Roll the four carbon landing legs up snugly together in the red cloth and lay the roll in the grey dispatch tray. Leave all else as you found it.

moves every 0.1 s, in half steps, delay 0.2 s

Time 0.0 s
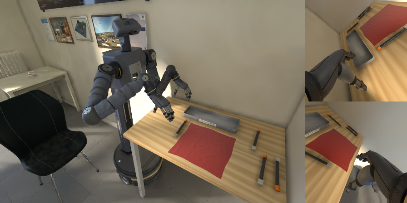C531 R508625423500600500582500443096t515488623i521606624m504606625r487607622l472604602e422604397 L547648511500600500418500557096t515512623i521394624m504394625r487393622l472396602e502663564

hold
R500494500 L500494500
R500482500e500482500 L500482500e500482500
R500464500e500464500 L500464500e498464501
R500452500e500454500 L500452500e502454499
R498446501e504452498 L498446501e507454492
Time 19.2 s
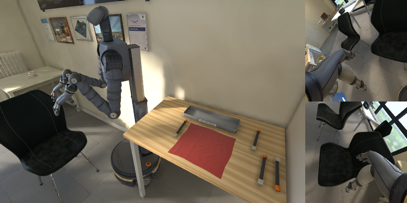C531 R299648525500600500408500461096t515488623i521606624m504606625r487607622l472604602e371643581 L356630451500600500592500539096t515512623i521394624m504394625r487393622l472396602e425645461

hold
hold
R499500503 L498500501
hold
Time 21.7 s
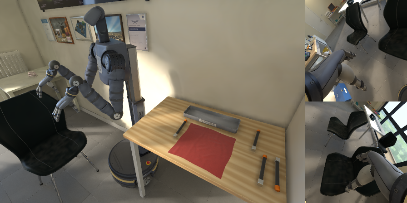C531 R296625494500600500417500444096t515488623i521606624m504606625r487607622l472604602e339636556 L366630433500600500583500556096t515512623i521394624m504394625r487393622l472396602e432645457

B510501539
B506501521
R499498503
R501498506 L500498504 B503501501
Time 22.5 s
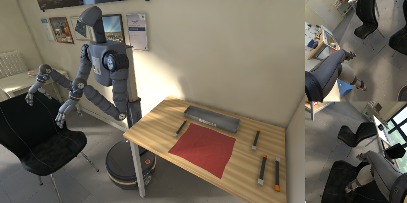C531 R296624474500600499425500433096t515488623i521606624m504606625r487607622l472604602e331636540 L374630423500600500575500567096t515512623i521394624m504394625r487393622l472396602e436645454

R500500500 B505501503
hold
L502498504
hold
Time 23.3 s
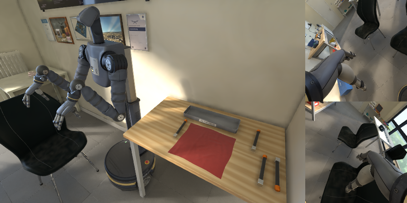C531 R295625471500600500426500433096t515488623i521606624m504606625r487607622l472604602e329636538 L373630420500600500574500567096t515512623i521394624m504394625r487393622l472396602e435645453

hold
hold
hold
hold
hold
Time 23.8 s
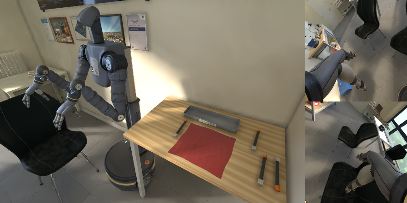C531 R295625471500600500426500433096t515488623i521606624m504606625r487607622l472604602e329636538 L373630421500600500574500567096t515512623i521394624m504394625r487393622l472396602e435645453

hold
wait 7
B497500496
B486500484
B470501467
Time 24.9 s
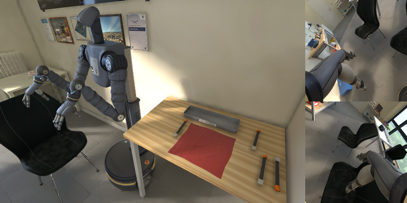C531 R295625471500600500426500433096t515488623i521606624m504606625r487607622l472604602e329636539 L372630421500600500574500567096t515512623i521394624m504394625r487393622l472396602e435645453

R505496511 L504496509 B456502454
B449502447
B448502446
B454502452
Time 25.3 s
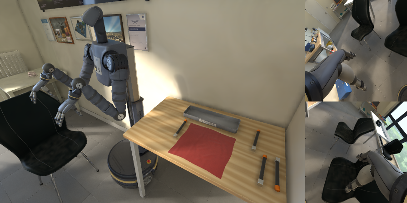C531 R300625495501600500419500442096t515488623i521606624m504606625r487607622l472604602e345636561 L371630435500600500581499558096t515512623i521394624m504394625r487393622l472396602e439645462

B467501464
B484500483
R491504491 L494504492 B497500498
B502500506
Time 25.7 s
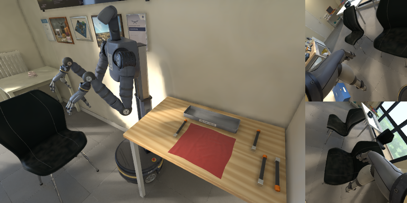C531 R313624522500600499412499453096t515488623i521606624m504606625r487607622l472604602e362636578 L376629454500600500588501547096t515512623i521394624m504394625r487393622l472396602e444645469

B502500512
B501500519
B501500527
R504498500 B501500534
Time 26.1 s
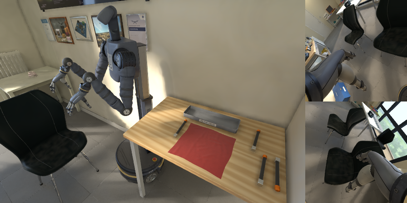C531 R312625516500600500413500450096t515488623i521606624m504606625r487607622l472604602e360636574 L377630450500600500587500550096t515512623i521394624m504394625r487393622l472396602e446645469

B502500540
B502500547
B503500553
B503500558
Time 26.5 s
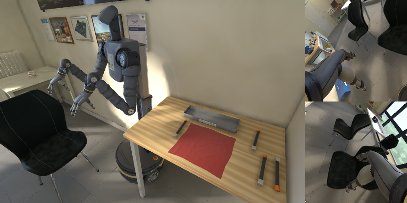C531 R315625502500600500419500441096t515488623i521606624m504606625r487607622l472604602e356636563 L387630444500600500581500559096t515512623i521394624m504394625r487393622l472396602e454645469

L504498500 B503500562
R502500499 B503500567
R501500497 B503500572
B503500575
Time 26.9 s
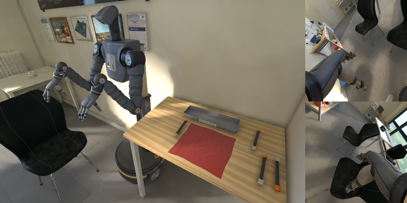C531 R323625479500600500431500428096t515488623i521606624m504606625r487607622l472604602e352636545 L404630434500600500569500572096t515512623i521394624m504394625r487393622l472396602e466645471

B504500578
B504500581
B504500583
B504500584
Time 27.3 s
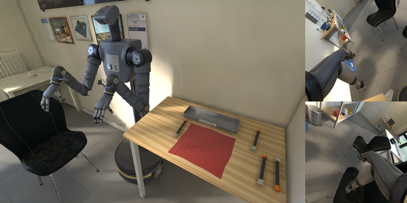C531 R339625452500600500449500414096t515488623i521606624m504606625r487607622l472604602e351636523 L428630427500600500551500586096t515512623i521394624m504394625r487393622l472396602e479645477

B504500585
B504500585
B504500585
B504500584
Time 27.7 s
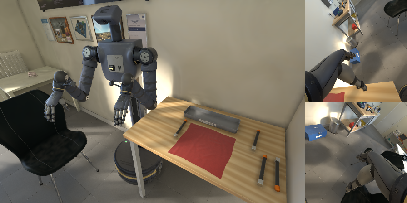C531 R363625427500600500473500404096t515488623i521606624m504606625r487607622l472604602e357636499 L455630425500600500527500596096t515512623i521394624m504394625r487393622l472396602e492645487

B504500583
B504500581
B504500578
B503500575
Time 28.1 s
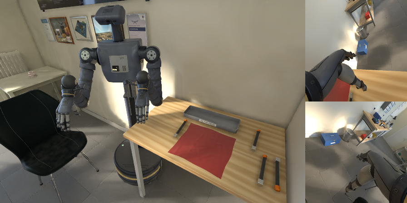C531 R392625409500600500498500400096t515488623i521606624m504606625r487607622l472604602e368636477 L482630431500600500502500600096t515512623i521394624m504394625r487393622l472396602e502645500

B503500571
B503500567
B503500563
B503500558
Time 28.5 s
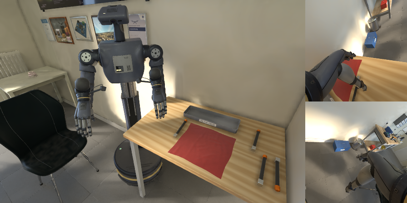C531 R420625400500600500520500402096t515488623i521606624m504606625r487607622l472604602e382636462 L503630441500600500480500598096t515512623i521394624m504394625r487393622l472396602e508645512

R498500501 B503500552
B503500546
B502500540
L497500499 B501500534
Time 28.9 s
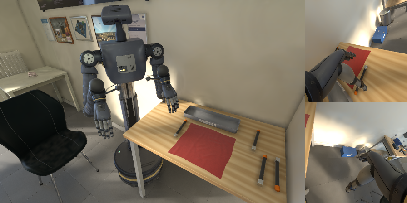C531 R443625397500600500536500407096t515488623i521606624m504606625r487607622l472604602e394636452 L518630451500600500464500593096t515512623i521394624m504394625r487393622l472396602e511645522

B501500528
B501500521
R497500499 B501500514
L499500498 B501500507
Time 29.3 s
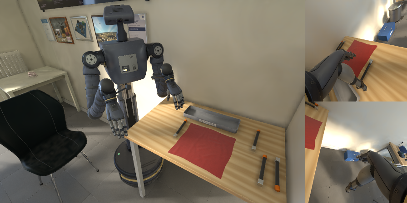C531 R456625397500600500545500411096t515488623i521606624m504606625r487607622l472604602e401636448 L525630459500600500455500589096t515512623i521394624m504394625r487393622l472396602e511645528

hold
hold
hold
hold
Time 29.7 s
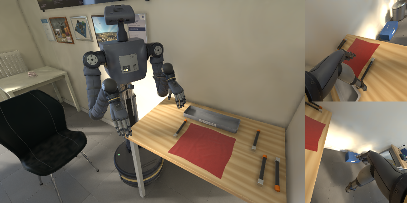C531 R459625397500600500547500412096t515488623i521606624m504606625r487607622l472604602e402636447 L527630460500600500453500588096t515512623i521394624m504394625r487393622l472396602e511645528

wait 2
Lr500502501
Li501500500m501500500r500525500l501510505
Li502500500m502500500r501555484l504540505
Li502500500r502559458l507562483
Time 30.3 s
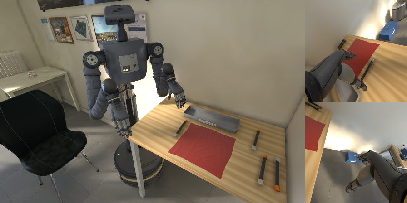C531 R459625397500600500547500411096t515488623i521606624m504606625r487607622l472604602e402636447 L527630460500600500454500589096t515512623i521394624m504394625r487395622l472396602e511645528

Lr502537446l506551456
Lr501512463l503523457
Lr501501485l500502474
Lr501500496l500500494
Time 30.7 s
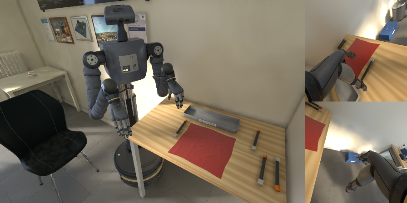C531 R459625397500600500547500411096t515488623i521606624m504606625r487607622l472604602e402636447 L527630460500600500454500589096t515512623i523394624m506394625r489460574l479462576e511645528

L500504500500498500500t500495501i500508501m500505500l500500496
L505516498500494500500t500488501i500515501m500512500r500500499e513500518
L509530496500488500500t500488501i501514501m500512500e524500533
L514540496500484500500t500487500i501511500m500512500e527500540
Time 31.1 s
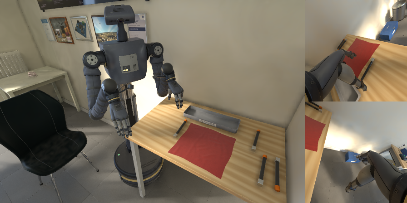C531 R458625397500600500547500411096t515488623i521606624m504606625r487607622l472604602e402636447 L527630460500600500453500588096t515509624i523400625m506397625r490460566l478462561e512645530

L515544495500482500500t500488500i500511500m500512500e524498539
L515544493500482500500t500487500i500511500m500512500e524496538
L512544492500482500500t500487500i500511500m500512500e521496532
L513544494500482500500t500489500i500512500m501512500e505500526
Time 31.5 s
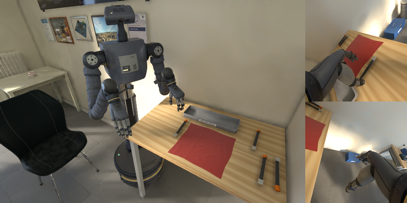C531 R459625397500600500547500411096t515488623i521606624m504606625r487607622l472604602e402636447 L530639459500600500442500582062t515493624i524417626m506413625r490460566l478461560e518645538

L515544493500482500500t500490500i500506500m501512500e489502520
L515544493500482500500t500493500i500505500m500505500e482504515
L513544494500482500500t500498500m500504500e482504513
L513544494497482499500t500501500m500501500e485504511
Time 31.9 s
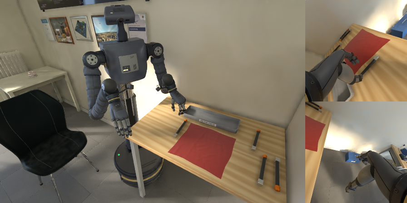C531 R459625397500600500547500411096t515488623i521606624m504606625r487607622l472604602e402636447 L533649457500600501432499573035t515479624i524428626m507428625r490460566l478461560e517645542

L515544493499482498500t500494499i499505499m500505499r500500499l501499499e500500511
L515544493500482500500t500499500i500501500m500501500r499500500l501500500e514496507
L515542493500482500500t500493499i500503499m500503499r500500499l500500499e506498504
L513540494500484500500t500501500i500498500m500498500r500500501l500500501e494502501
